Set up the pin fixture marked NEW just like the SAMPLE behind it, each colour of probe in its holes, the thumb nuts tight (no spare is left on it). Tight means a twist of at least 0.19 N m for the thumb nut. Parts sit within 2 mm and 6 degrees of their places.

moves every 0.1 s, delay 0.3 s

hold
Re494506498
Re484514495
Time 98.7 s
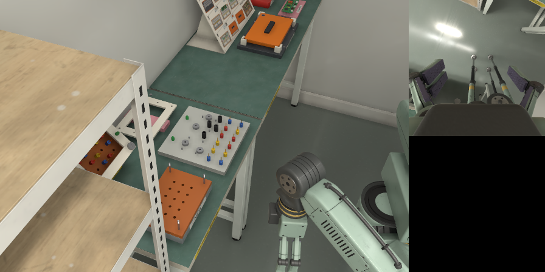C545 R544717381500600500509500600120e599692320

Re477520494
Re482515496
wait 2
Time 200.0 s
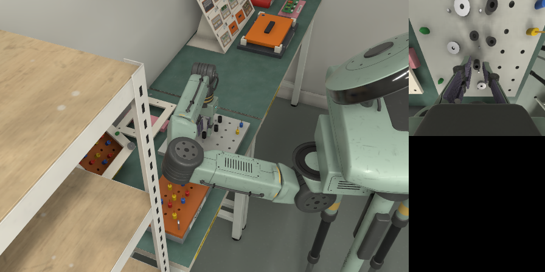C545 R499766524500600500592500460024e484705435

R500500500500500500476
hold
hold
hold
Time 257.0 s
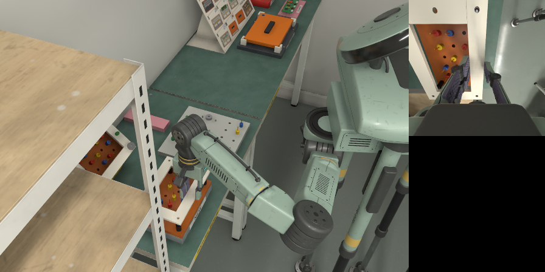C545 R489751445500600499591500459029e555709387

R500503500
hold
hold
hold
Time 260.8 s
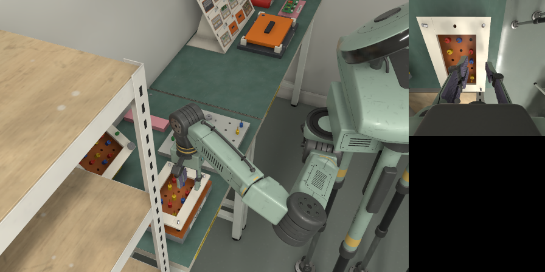C545 R487745456500600500591500459037e545703394

R487500553e464492532
R488500551e467492534
R488500552e468493537
R487500551e470494539
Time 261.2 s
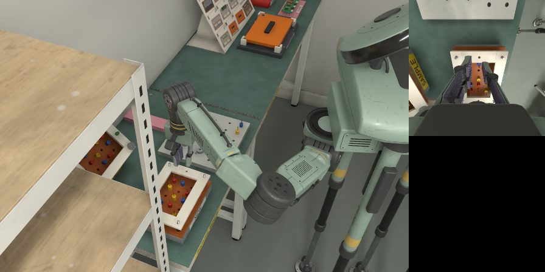C545 R481745478500600499591499459022e530698407

R487500552e471496541
R487501552e473497543
R488504548e477499540
R490509542e481503535
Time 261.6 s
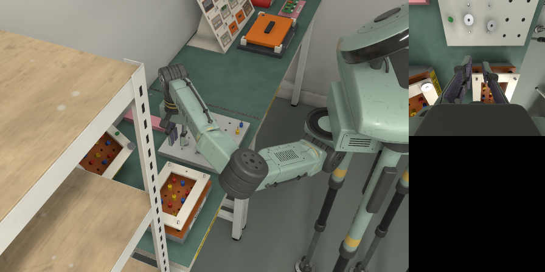C545 R476745499501600499591499459022e517696423

R492517531e485508525
R495526519e489512514
R497531509e492515504
R499532503e495514498
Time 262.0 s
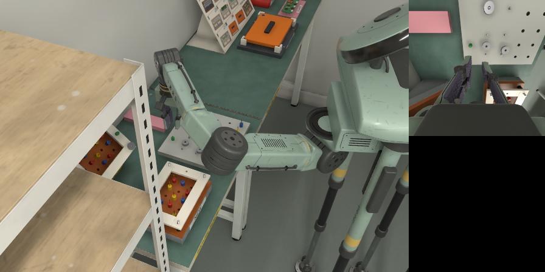C545 R472747518501600499591499459022e509697438

R500527500
R500518499
R500509500
R500504500
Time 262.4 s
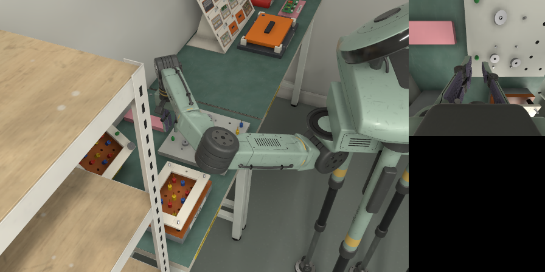C545 R471760522500600499591499459022e506702439

hold
hold
hold
hold
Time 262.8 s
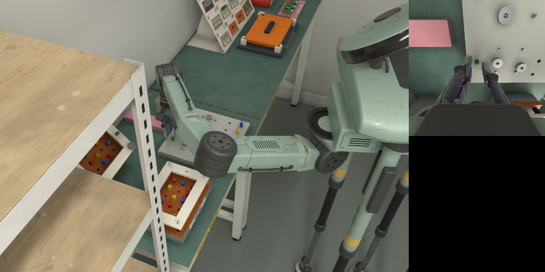C545 R471763522500600500591500459022e506704439

R500506500
R500511499
R500513499
R500510499
R500506500
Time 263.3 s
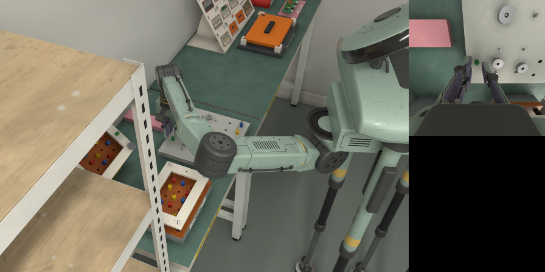C545 R471766522500600500591500459022e505705438

R500503500
hold
R500500500500500500479
hold
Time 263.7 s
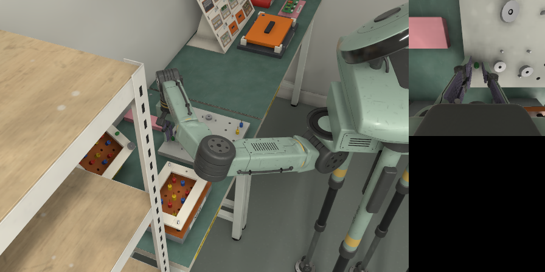C545 R471769522500600500591500459022e505707438

hold
hold
hold
hold
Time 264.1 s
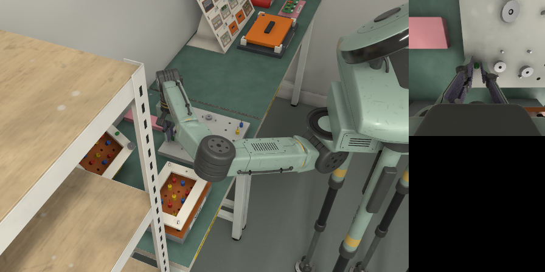C545 R471769522500600499591500459010e505707438

hold
hold
hold
hold
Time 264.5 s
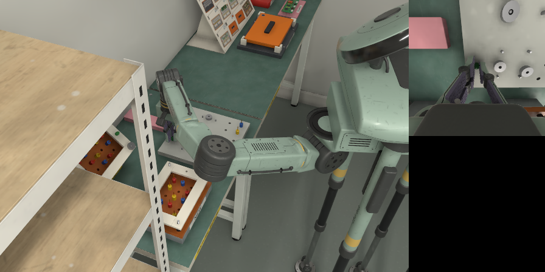C545 R471769522500600499591500459009e505707438

R500493500e502493501
R500484500
R500471500
R500461498
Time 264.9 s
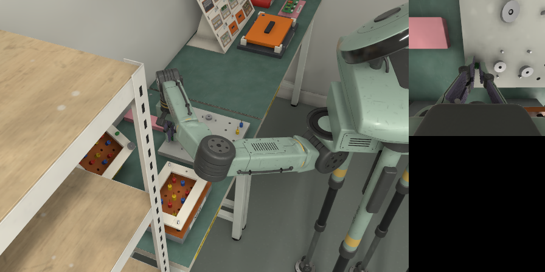C545 R471768522500600499591500459009e505706438

R500457492e508480499
R500459483e512480491
R499471467e515487479
R498485454e518496467
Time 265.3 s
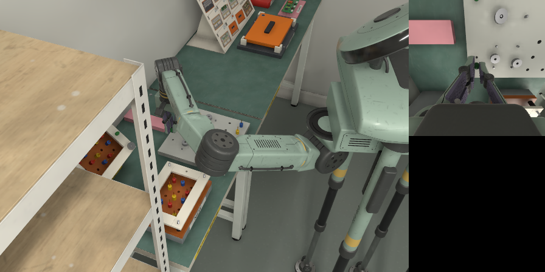C545 R471753520500600500591500459009e507699438

R497495446e521501461
R497499443e523504461
R498501444e524506463
R498501443e525506465
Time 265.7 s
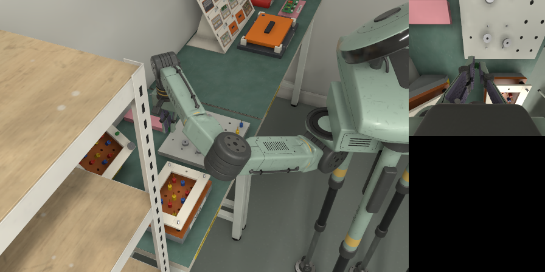C545 R470745503500600500591500459009e515696426

R498500443e526505468
R498500443e526506471
R497500443e525508473
R497500443e525508475
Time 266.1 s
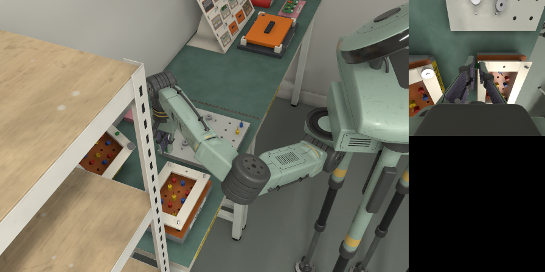C545 R469745480500600500591500459009e525699411

R497500442e525507478
R498500443e524506481
R498500444e523506483
R498501449e519506486
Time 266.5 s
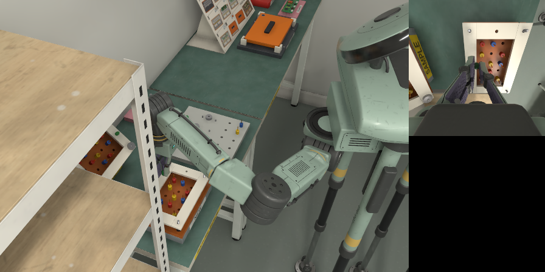C545 R468745456500600500591500459009e536702400

R498505459e515506489
R499510469
R499512484
R499512494
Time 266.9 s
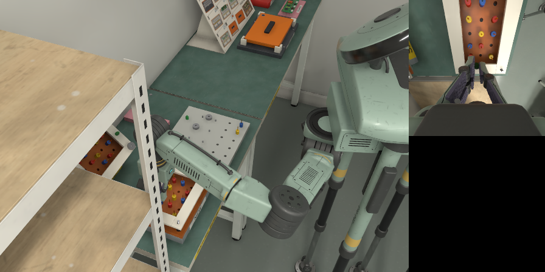C545 R467746435500600500591500459009e544705393

hold
R500502501
hold
hold
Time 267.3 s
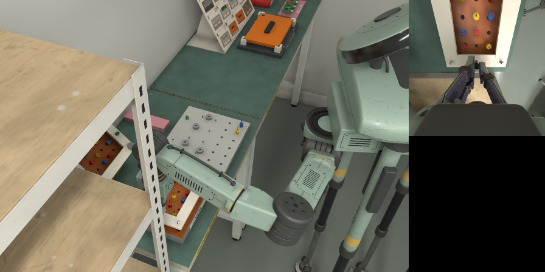C545 R466750430500600499591500459009e546708392

R500500500
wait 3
R500501500
R500502499
R500504499
R500505500
R500505500
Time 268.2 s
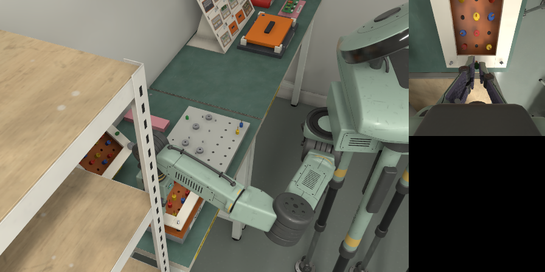C545 R466750431500600499591500459009e546708392

R500504500
R500504500
R500505500
R500505500
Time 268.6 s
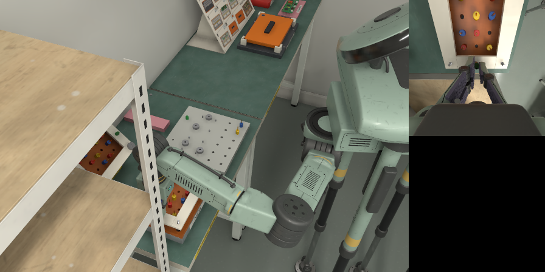C545 R466752430500600499591500459009e546709391

R500504500
hold
hold
R500501500500500500512
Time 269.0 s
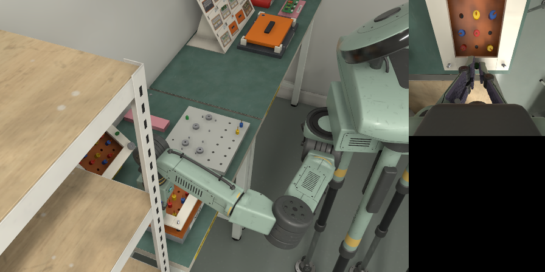C545 R466754431500600499591500459009e546710391

hold
hold
hold
R500498500
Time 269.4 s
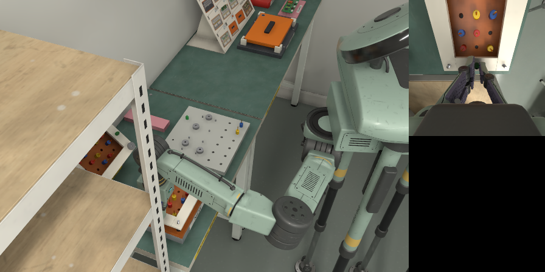C545 R466754431500600499591500459014e546710391

R500493500e500493502
R500486502
R501478510
R503474522
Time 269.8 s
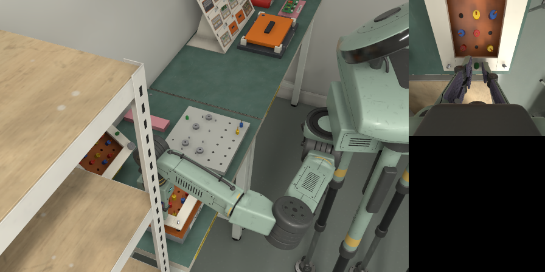C545 R466753431500600499591500459021e546709391

R505482537e489486511
R507493549e485489513
R507499554e482492514
R507500555e480492516
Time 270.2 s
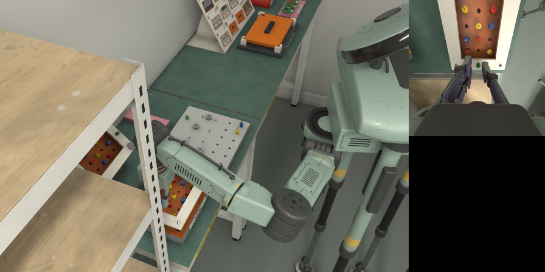C545 R468745439500600499591500459021e543704394

R507500555e478493518
R508500556e477492521
R507500556e476492523
R507500555e476492525
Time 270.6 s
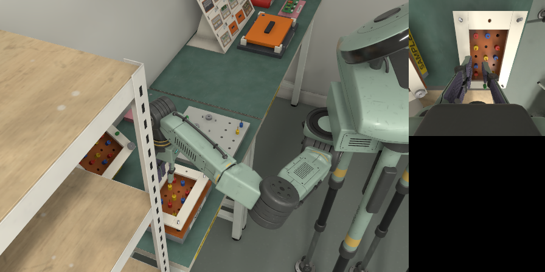C545 R471744462500600499591500459021e535701401

R508500556e475493528
R507500555e476493531
R507500554e477493533
R507500555
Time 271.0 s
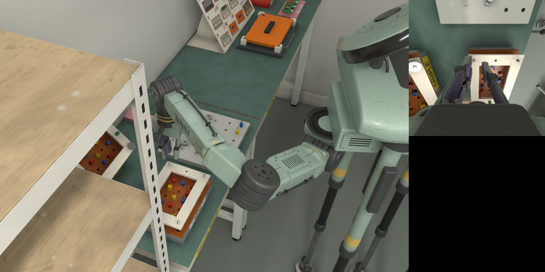C545 R474744485500600499591500459021e525697412

R507500554e472508536
R507500555
R507501555
R508500556
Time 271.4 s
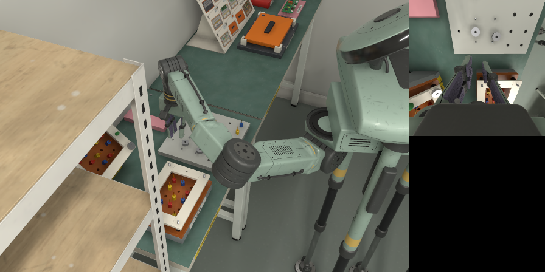C545 R477744508500600499591500459021e514696427

R508500555e485496545
R507501554e488495546
R506505547e491499540
R505511539e493504533
